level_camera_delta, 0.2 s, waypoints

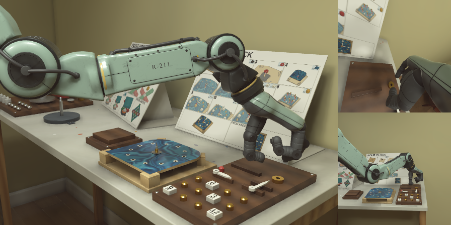R 220 286 703, -1 100 0, 100 1 2, 20, tips 22 29 129, 23 84 130, 8 53 89, -13 49 80. Camera 1164, 0 24 97, 100 0 0

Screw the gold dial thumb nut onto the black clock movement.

R510499495500502499501m500500500r500500500
